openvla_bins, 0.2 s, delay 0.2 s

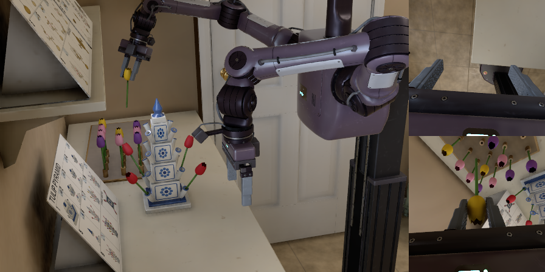R -277 -219 1789, -31 94 14, 90 34 -26, 30. L 79 116 1121, 5 92 40, -21 -38 90, 110. Base. Camera 852, -5 -92 -40

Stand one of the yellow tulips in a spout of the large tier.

147 128 119 138 74 112 61 128 128 128 128 128 128 255 128 128 128
